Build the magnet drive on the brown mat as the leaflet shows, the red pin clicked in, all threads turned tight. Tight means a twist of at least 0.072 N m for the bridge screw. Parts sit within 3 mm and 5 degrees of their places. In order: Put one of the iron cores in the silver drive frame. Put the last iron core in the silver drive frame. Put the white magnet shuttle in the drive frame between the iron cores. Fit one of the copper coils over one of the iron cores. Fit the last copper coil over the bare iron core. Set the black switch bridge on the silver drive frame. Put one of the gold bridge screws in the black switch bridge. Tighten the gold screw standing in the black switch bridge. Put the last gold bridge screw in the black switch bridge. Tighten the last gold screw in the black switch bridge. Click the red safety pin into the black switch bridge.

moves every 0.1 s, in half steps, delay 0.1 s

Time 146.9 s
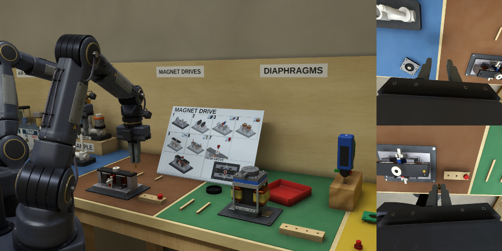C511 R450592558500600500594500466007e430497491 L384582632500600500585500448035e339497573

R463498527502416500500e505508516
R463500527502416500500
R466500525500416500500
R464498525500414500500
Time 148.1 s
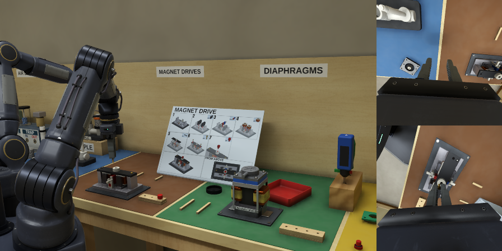C511 R427592576500600499503501600007e436506504 L384582632500600500585500448035e339497573

R463498527502414500500e499520530
R462498525500414500500e501522530
R464502525500414500500
R470508521502420500500
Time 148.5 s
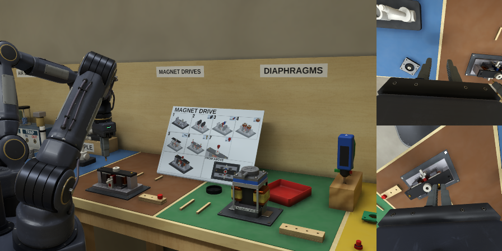C511 R418593584500600499435501576007e436510510 L384582632500600500585500448035e339497573

R478514516502432500500
R485524511500460500500
R490532505
R494520499
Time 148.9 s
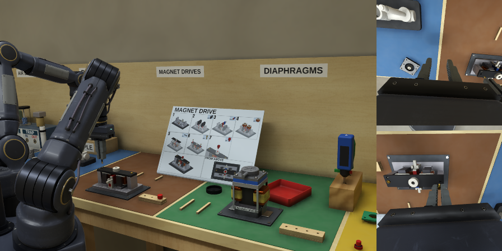C511 R414597587500600499410501544007e437515516 L384582632500600500585500448035e339497573

hold
hold
R500498498
R500500498
R500504498500498500500
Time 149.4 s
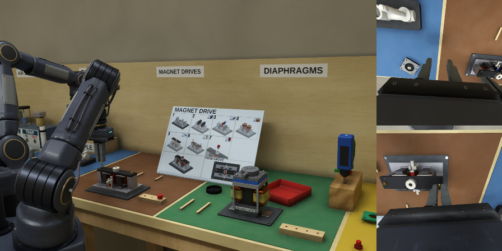C511 R413599587500600500410500545007e437516517 L384582632500600500585500448035e339497573

R500508496
R498510496
R498510498
R500510498
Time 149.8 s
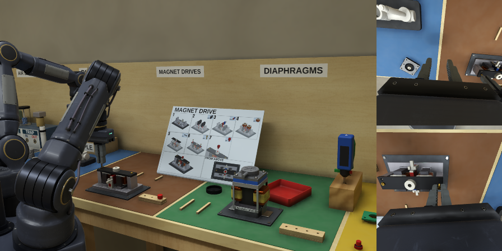C511 R413601587500600500410500544007e437517517 L384582632500600500585500448035e339497573

R500510496
R500510496
R500510498
R498508498
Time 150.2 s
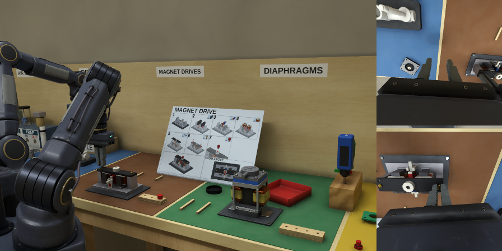C511 R413603587500600499410501544007e437518518 L384582632500600500585500448035e339497573

R498504496
hold
hold
R500500498500524500507
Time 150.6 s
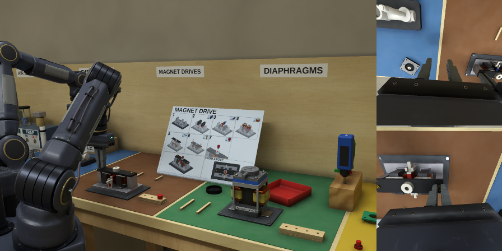C511 R413604587500600500410500544007e437518518 L384582632500600500585500448035e339497573

R500500498500550500500
R500500498502576500500
R500500498502598500500
R500500498500604500500
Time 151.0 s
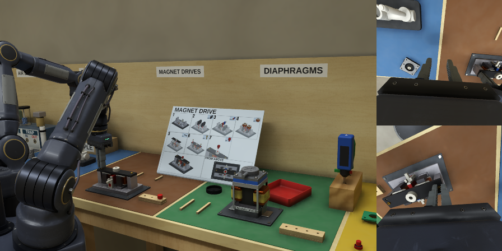C511 R413604587500600500438500579008e435517518 L384582632500600500585500448035e339497573

R500500498500606500500
R498500498500608500500
R498500498500608500500e460488498
R498500498500610500500
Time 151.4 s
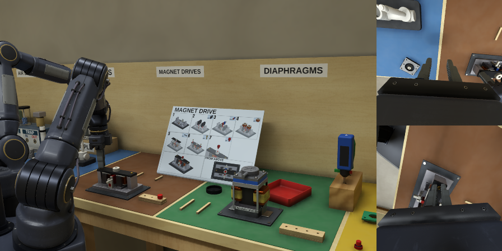C511 R413604587500600500514500599008e429514517 L384582632500600500585500448035e339497573

R500500498500608500500
R500500498500608500500
R500500498500608500500
R500500498500608500500
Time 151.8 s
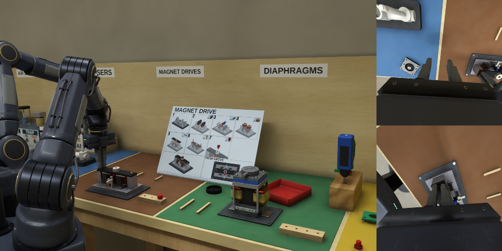C511 R413604587500600500576500565008e420512517 L384582632500600500585500448035e339497573

R500500498500608500500
R500500498500606498500
R500500498500608498500
R500500498500608500500e458504502
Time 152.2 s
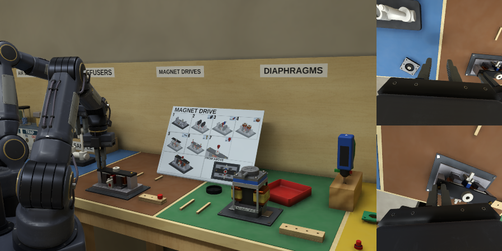C511 R413605587500600500598500478008e413511517 L384582632500600500585500448035e339497573

R500500498500610500500
R500500498500606498500
R500500498500606498500
R500500498502610500500
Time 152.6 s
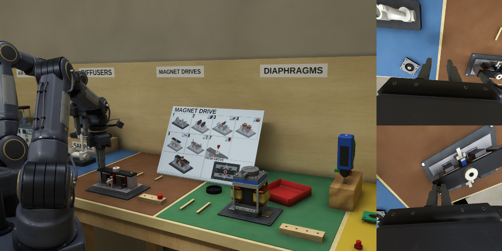C511 R413605587500600500550499413008e404512517 L384582632500600500585500448035e339497573

R500500498502608500500
R500500498500608500500
R500500498500608500500
R500500498500606498500e457518506
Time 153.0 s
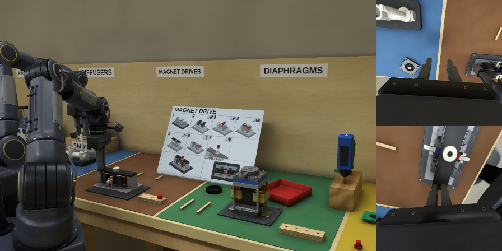C511 R413605587500600500470500404008e396514518 L384582632500600500585500448035e339497573

R500500498500608498500
R500500498500606498500
R500500498500606500510
R500500498500584500508
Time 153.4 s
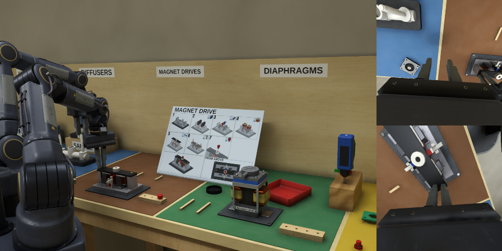C511 R413605587500600499410500457008e388518519 L384582632500600500585500448035e339497573

R500500498500556500500
R500500498502510500500
R500500496502464498500
R500498496500426498500e514490497
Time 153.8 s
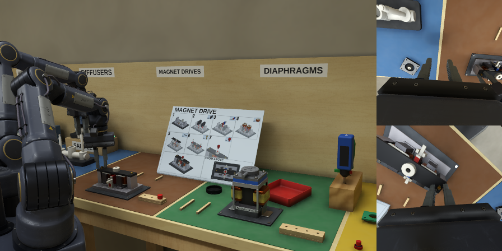C511 R413605588500600500402500481016e385519519 L384582632500600500585500448035e339497573

R500498496500402500500
R500498498500394500500
R500498498500392500500
R498498498500392500500
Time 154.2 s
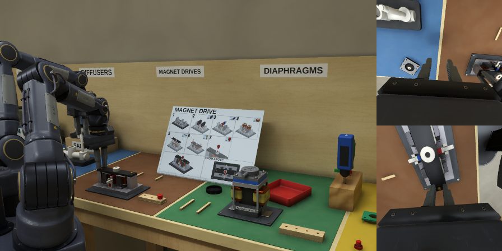C511 R413605587500600500439500421016e391516518 L384582632500600500585500448035e339497573

R500498498500390500500
R500498496500392500500e532490499
R498498498500394500500
R498500496500392500500
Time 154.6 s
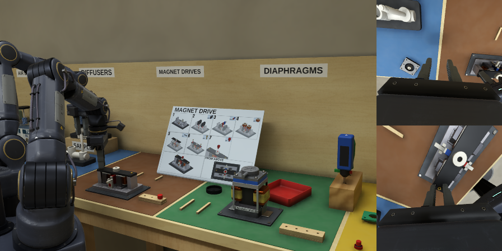C511 R413605587500600500517500402016e398513518 L384582632500600500585500448035e339497573

R500498496500392502500
R500498498500392502500
R500498498500394500500
R498498498500394500500
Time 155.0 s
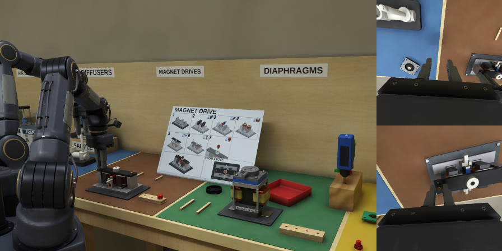C511 R413605587500600500584500445016e407511517 L384582632500600500585500448035e339497573

R498498498500392500500e530502499
R500498496502392500500
R500498496500394500500
R500498498500394500500
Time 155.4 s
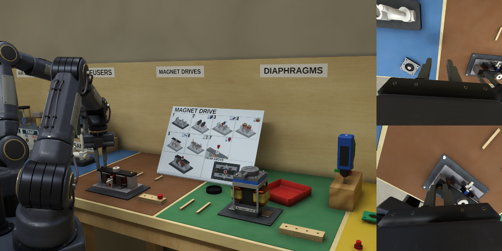C511 R413605587500600500597500525016e415511517 L384582632500600500585500448035e339498573

R500500498500394500500
R500500496500392500500
R498498496500392500500
R498498498500392500500
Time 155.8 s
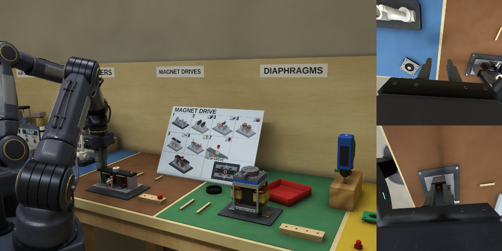C511 R413605587500600500548500587016e423513517 L384582632500600500585500448035e339497573

R500498498500390500500
R500500498500394500500e528510503
R500500496502394500500
R500500496500392500500
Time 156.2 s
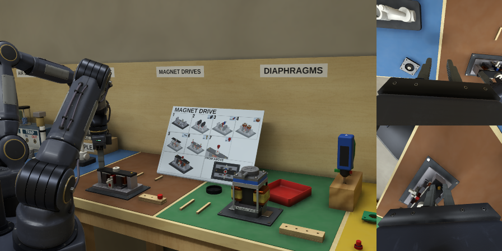C511 R413605588500600500468500595016e430515518 L384582632500600500585500448035e339497573

R500498498500398500492
R498498498500416500500
R500498496500438500500
R500498498500468500500
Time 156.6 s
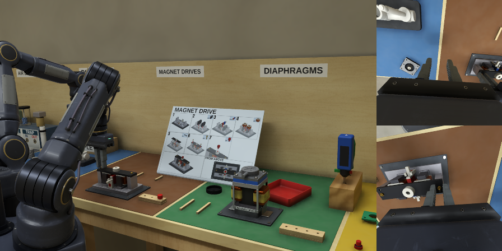C511 R413605587500600500415501552016e436518518 L384582632500600500585500448035e339497573

R500498498500490502500
hold
hold
R500500498500500498497
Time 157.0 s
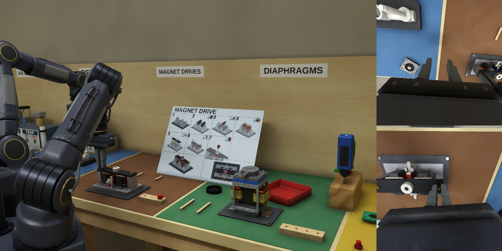C511 R413605587499600499410500544008e438518518 L384582632500600500585500448035e339497573

hold
hold
R500500498502524500500
R500500498502550500500
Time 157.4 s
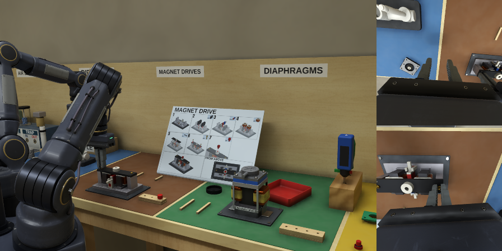C511 R413605587500600499411500546007e438518519 L384582632500600500585500448035e339497573

R500500496500576500500
R500500498500596500500
R500500498500608500500
R500500498500608500500e462486499
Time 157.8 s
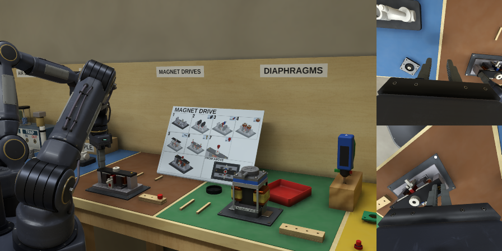C511 R413605587500600500455500589007e434516518 L384582632500600500585500448035e339497573

R500500498500606500500
R500500498500608498500
R500500498500606498500
R500500498500606500500
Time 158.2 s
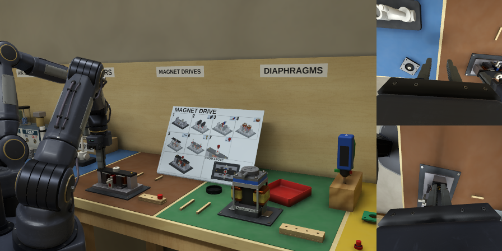C511 R413605587500600500535500594007e426513517 L384582632500600500585500448035e339497573

R500500498500608500500
R500500498500606500500
R500500498500610500500
R500500498500610498500
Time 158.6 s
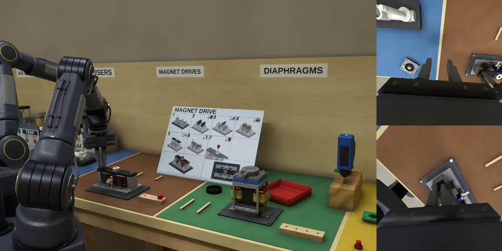C511 R413605587499600500592501538007e419512517 L384582632500600500585500448035e339497573

R500500498500606498500
R500500498500606500500e458502502
R500500498500608500500
R500500498500608498500
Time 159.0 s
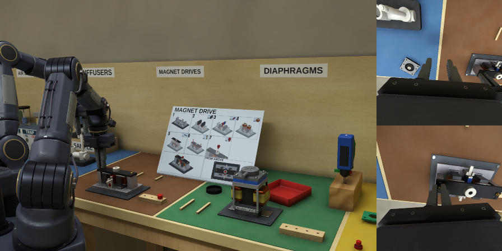C511 R413605587500600500591500458007e410511517 L384582632500600500585500448035e339497573

R500500498500608498500
R500500498502608500500
R500500498502606500500
R500500498500606500500
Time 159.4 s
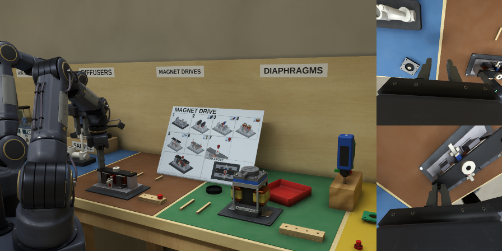C511 R413605587500600500530500405007e402512517 L384582632500600500585500448035e339497573

R500500498500606500500
R500500498500608498500e455516506
R500500498500608498500
R500500498500608500500
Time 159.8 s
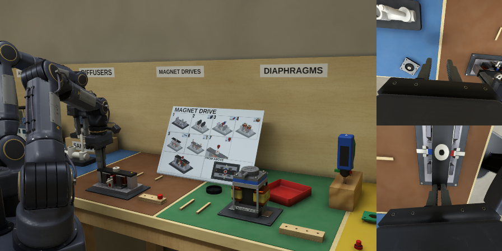C511 R413605587500600500451500413007e394515518 L384582632500600500585500448035e339497573

R500500498500606500500
R500500498500604500509
R500500498500586500500
R500500498500558498500
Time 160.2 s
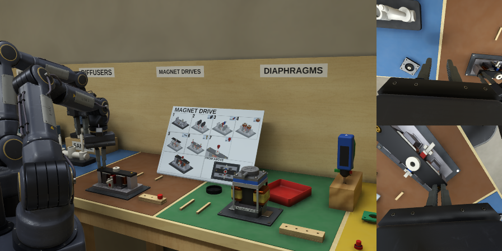C511 R413605587499600500404499473007e387518519 L384582632500600500585500448035e339497573

R500500496500508498500e490506501
R500498496500464500500e504498498
R500498496500426500500
R500498498500402500500
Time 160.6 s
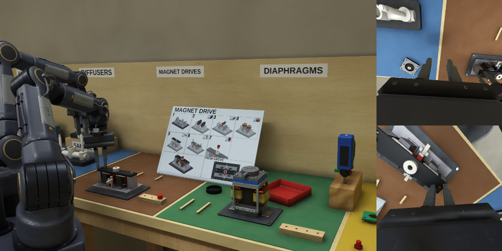C511 R413605587500600500403500476016e385519519 L384582632500600500585500448035e339497573

R500498498500392500500
R500498498502392500500
R498498496500394500500
R498498496500394500500
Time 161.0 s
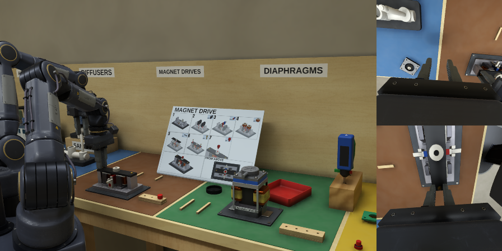C511 R413605587500600500457500410016e393515518 L384582632500600500585500448035e339497573

R500500498500394500500
R500498498500390500500e534492499
R500498498500392500500
R498498498500394500500
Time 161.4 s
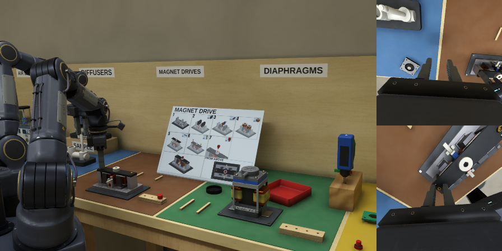C511 R413605588501600500538500407016e401513517 L384582632500600500585500448035e339497573

R500498496500394500500
R500498496500392500500
R500498498500394500500
R498500498500390500500e532502503
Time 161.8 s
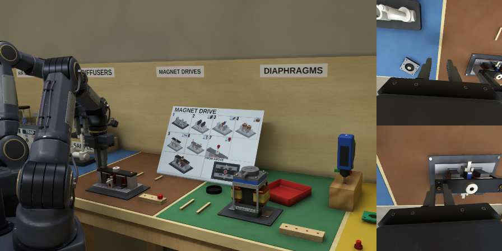C511 R413605587500600500593500464016e409511517 L384582632500600500585500448035e339497573

R500500498500392500500
R500498496500392500500
R500498496500392500500
R498498498500390500500
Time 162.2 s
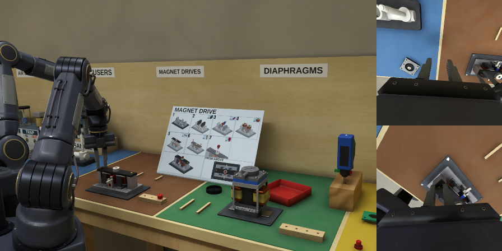C511 R413605587500600500590500543016e417511517 L384582632500600500585500448035e339497573

R498498498500392500500
R500498498500394500500
R500500496500394500500
R500500496500392500500
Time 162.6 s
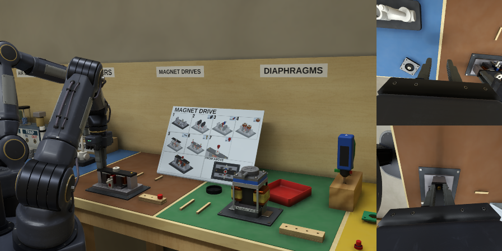C511 R413605588500600500530500596016e425513517 L384582632500600500585500448035e339497573

R500498498500390500500e526510502
R500498498500390500500
R498498496500394500500
R498500496500396500491
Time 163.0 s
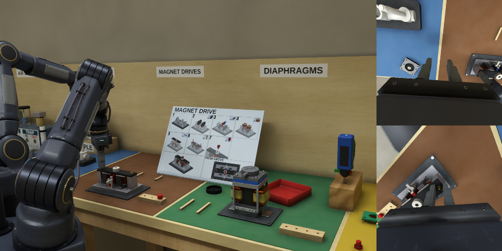C511 R413605587500600500450500586016e432515518 L384582632500600500585500448035e339497573

R500500498500414500500
R500498498500440500500
R500498498502468500500
hold
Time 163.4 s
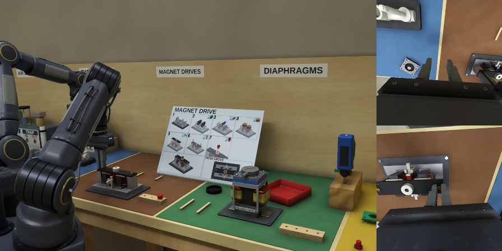C511 R413605588500600499412501548009e437518518 L384582632500600500585500448035e339497573

R500498496500500500500
R500498496500500500497
hold
hold
R500498496500524500500
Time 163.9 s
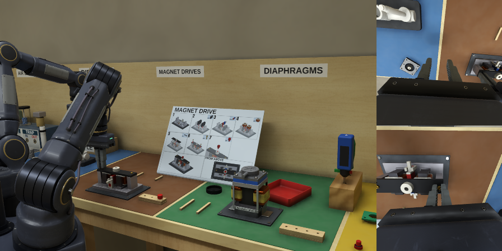C511 R413605588500600500410500543008e438518518 L384582632500600500585500448035e339497573

R500500496500550500500
R500500496500576500500
R498500496498596500500
R498500496498606500500
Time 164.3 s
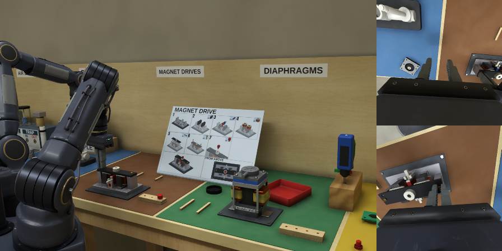C511 R413605588500600500424500565008e435517518 L384582632500600500585500448035e339497573

R498500498500608500500
R498500498500608500500
R498500498500608500500
R498500498500608500500e460490498
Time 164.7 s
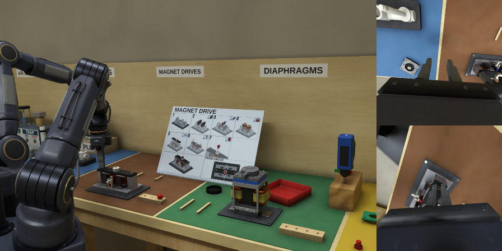C511 R413605587500600500505500600008e428514517 L384582632500600500585500448035e339497573

R500500498500606500500
R500500498500608500500
R500500498500608500500
R500500498500606498500
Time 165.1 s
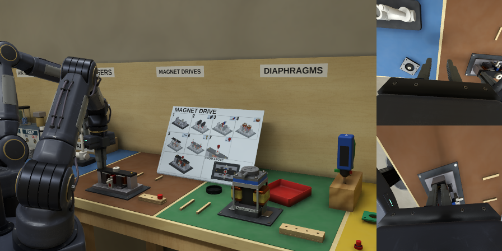C511 R413605587499600500577501564008e420512517 L384582632500600500585500448035e339497573

R500500498500606498500
R500500498500606500500
R500500498500606500500
R500500498500608500500
